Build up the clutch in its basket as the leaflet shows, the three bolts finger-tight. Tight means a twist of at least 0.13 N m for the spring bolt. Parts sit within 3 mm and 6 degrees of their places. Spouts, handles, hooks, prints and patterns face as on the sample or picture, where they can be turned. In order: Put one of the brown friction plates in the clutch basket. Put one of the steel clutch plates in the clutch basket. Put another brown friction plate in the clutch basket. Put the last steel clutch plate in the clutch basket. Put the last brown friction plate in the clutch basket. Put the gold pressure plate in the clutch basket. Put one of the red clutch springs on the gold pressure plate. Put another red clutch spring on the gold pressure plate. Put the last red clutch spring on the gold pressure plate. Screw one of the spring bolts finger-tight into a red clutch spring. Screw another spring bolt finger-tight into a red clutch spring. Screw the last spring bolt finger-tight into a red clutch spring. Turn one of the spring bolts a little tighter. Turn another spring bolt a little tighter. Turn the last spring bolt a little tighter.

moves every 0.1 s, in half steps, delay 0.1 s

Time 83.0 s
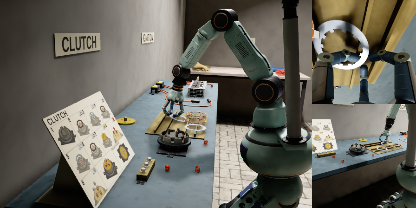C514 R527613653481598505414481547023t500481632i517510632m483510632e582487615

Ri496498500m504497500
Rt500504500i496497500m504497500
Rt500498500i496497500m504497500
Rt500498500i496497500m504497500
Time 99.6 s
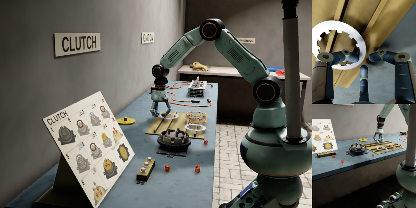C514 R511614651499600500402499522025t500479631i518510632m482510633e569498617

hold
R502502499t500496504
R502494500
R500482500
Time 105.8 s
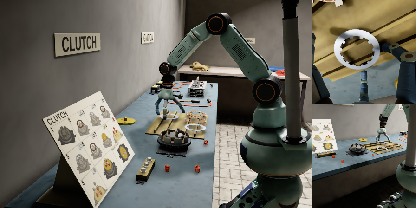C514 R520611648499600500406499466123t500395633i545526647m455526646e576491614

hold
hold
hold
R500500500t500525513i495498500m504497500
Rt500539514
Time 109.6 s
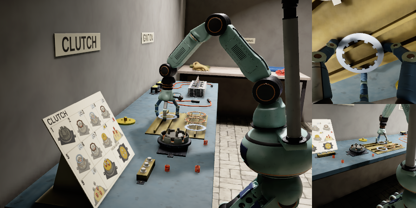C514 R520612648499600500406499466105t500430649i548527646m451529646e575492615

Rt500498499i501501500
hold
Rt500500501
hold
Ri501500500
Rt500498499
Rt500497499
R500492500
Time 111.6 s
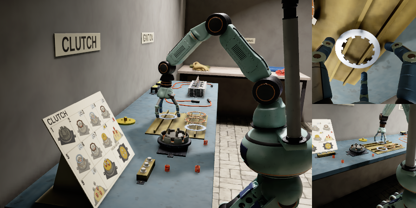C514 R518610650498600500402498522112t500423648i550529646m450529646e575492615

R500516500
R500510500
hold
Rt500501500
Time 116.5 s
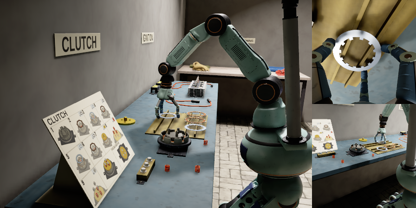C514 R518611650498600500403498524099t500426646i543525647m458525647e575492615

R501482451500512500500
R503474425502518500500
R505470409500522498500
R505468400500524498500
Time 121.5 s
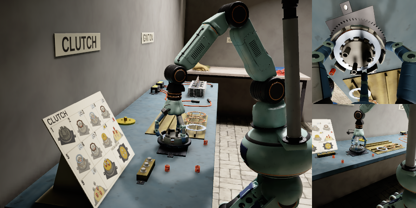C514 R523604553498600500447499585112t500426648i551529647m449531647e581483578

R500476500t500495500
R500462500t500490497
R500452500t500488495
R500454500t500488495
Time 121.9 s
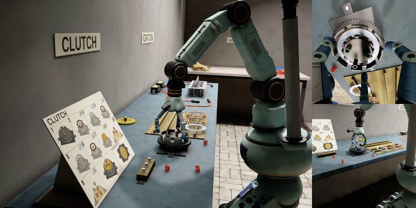C514 R523598553498600501447498585118t500417647i551529647m449531647e586481579

R500460500t500496498m499500500
R500476500t500502501m499499500
Rt500505502
Rt500504501
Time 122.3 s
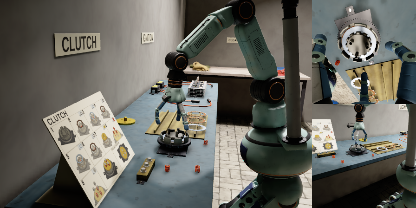C514 R523591554498600501447498585123t500410644i551529647m449530647e589479580

hold
R501500502t500501500
R510500519
R519500541
R528498562500504500500
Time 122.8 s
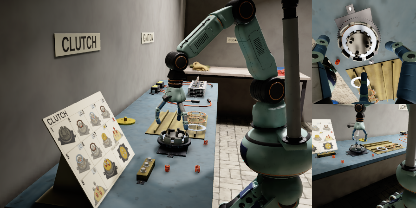C514 R524591556498600501447499585120t500414645i551529647m448530647e591478582

R535498576500508498500
R539498585500512498500
R542500590500514498500
R546500593500516498500
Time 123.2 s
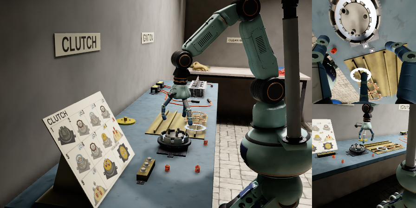C514 R532591573499600500453499588120t500414645i551529647m448530647e599474588

R546500591500516498500
R544498593500516498500
R542498590502514499500
R544500593502516499500
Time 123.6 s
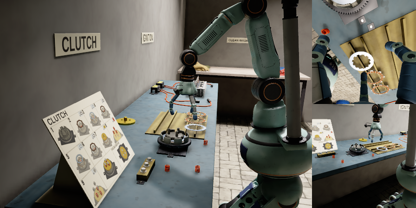C514 R542591593500600500463500593120t500414645i551529647m448530647e607472591

R544500593500516498500
R544500593500516498500
R542504590502514499500
R541518586503514497500
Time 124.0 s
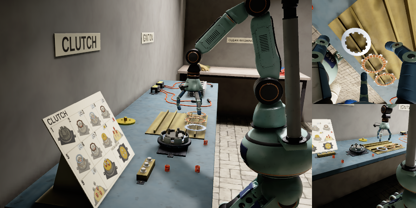C514 R552591613500600499475501597120t500414645i551529647m448530647e611471592

R537534577501514496500
R528546562500514498500
R520550544502512499500
R514544528502508499500
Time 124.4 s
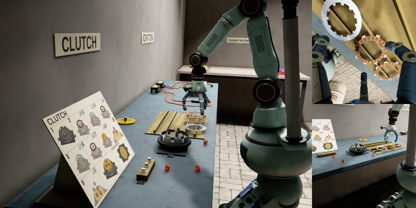C514 R559598627501600499484502599120t500414645i551529647m448530647e607472596

R510532519500504500500
R504516509500502500500
R501504502
R500500500
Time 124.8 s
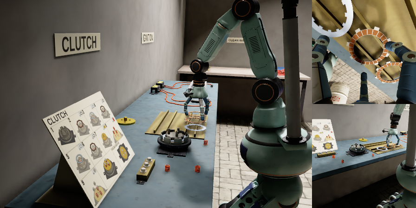C514 R561605632502600499488502599120t500414645i551529647m448530647e601474601

hold
Rt500508502i510506500m498501500
Rt500512502i507504501
Rt500512502i507504501
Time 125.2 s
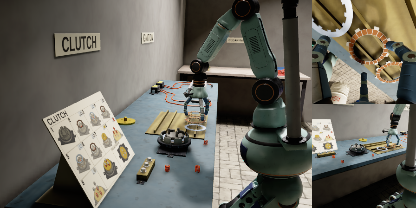C514 R561605632502600499488501599121t500421646i558533647m447530647e601474601

Rt500511501i506504500
Rt500512500i506504500
Rt500511500i507504500
Ri507504499
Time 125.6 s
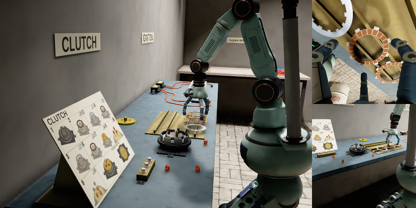C514 R561605632502600499488501599118t500433647i564537648m447531647e601474601

Ri507504499
Ri506503498
hold
Ri502501499
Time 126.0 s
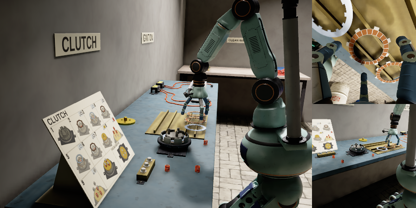C514 R561605632502600499488501599122t500438647i572542646m447531647e601474601

hold
hold
R502518500
R504536501
R504538499
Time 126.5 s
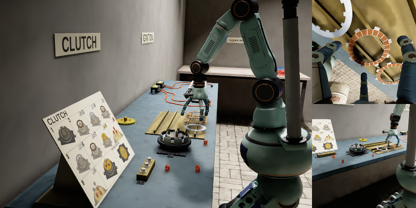C514 R561607632502600499488501599122t500438647i573542645m447531647e600475601

R502530499
R500516500501500502500
R500506500
hold
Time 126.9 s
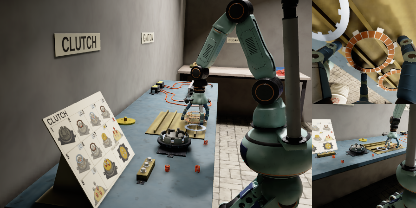C514 R561613632501600500488501599122t500438647i573542645m447531647e596477604

hold
Rt500503500m504498500
Rt500505500
hold
Rt500504500m504498500
Rt500503500i501500499
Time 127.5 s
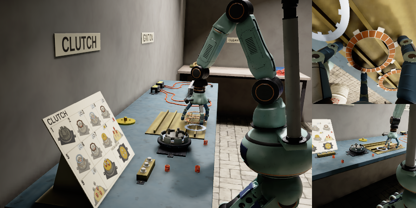C514 R561613632501600500488500599117t500442647i573542645m450529647e596477604

Rt500503500m503498500
Rt500504500i501501499m504498500
Rt500505500
Rt500505500i498500500m503497500
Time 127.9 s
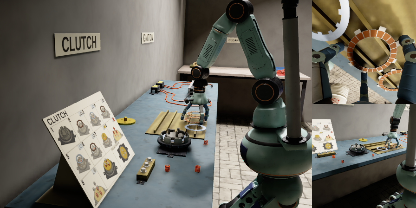C514 R561613632501600500488500599114t500445647i575543644m452528647e596477604

Rm503497500
Rt500504500
Ri498499501
Ri496498502m504498500
hold
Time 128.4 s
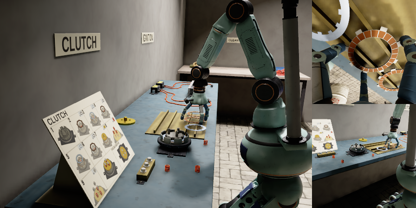C514 R561613632501600500488501599113t500448647i575544643m453527647e596477604

Ri496497502m504499500
hold
hold
Ri497498501m504499500
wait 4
R500484500
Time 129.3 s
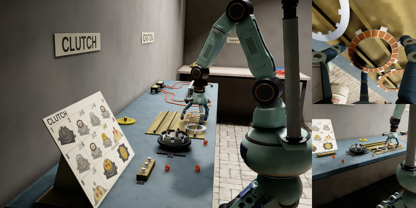C514 R561613632501600500488501599113t500448647i575544643m453528647e596477604

R500470500
R500466500
R500468500
R498480500
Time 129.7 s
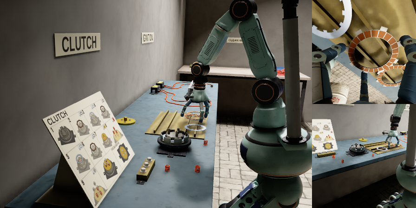C514 R562608632501600500488500599113t500448647i575544643m453528647e600475602

R500494500
hold
hold
R492494480
R483488457500498498500
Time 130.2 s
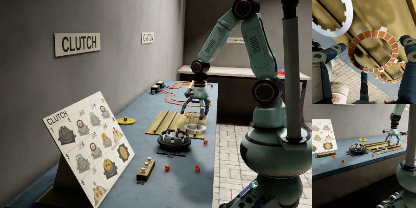C514 R561605632501600500488500599113t500448647i575544643m453528647e602474600

R474484436500494498500
R469482421498494500500
R467478412498494500500
R464476407498494500500
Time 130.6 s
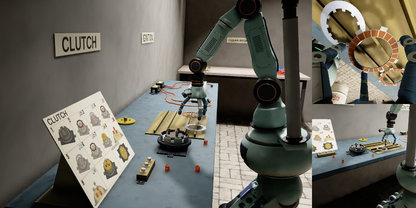C514 R556602619502600500485500599113t500448647i575544643m453528647e604473596

R464476407498494500500
R462476407498494500500
R463478405498494500500
R463480403498492500500
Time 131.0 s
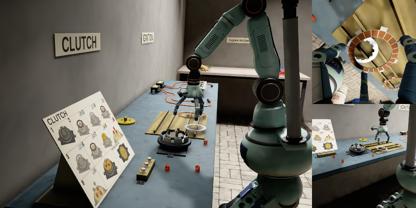C514 R549597599503600500481500598113t500448647i575544643m453528647e606472592

R463482403498492500500
R463486405498494500500
R465490405499494498500
R463494403497494497500
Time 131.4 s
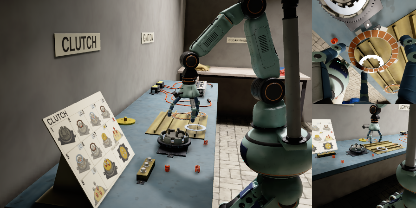C514 R541593579503600500475500597113t500448647i575544643m453528647e602473589

R463496405496494499500
R466498410498494500500
R471504421
R476510437
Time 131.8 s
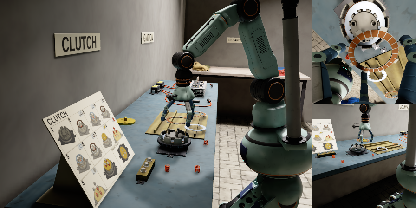C514 R533592556505600500471501596113t500448647i575544643m453528647e592478581

R484518461498498501500
R494524484
R497518493
hold
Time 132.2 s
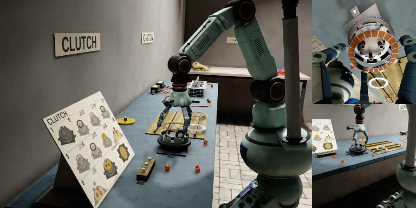C514 R530595549505600500470502595113t500448647i575544643m453528647e588480578

hold
hold
R501510502
R501520502
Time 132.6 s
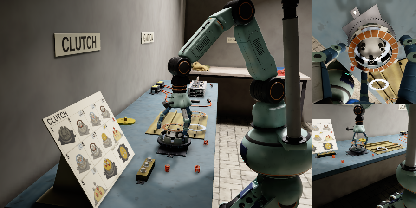C514 R530596548505600499470502595113t500448647i575544643m453528647e587480578

R501524502
R501524502
R500524500
R500524500
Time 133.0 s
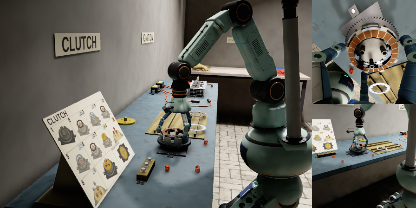C514 R530601549505600499470502595113t500448647i575544643m453528647e585482577

R500522500
R500518500
R500510500
R500504500
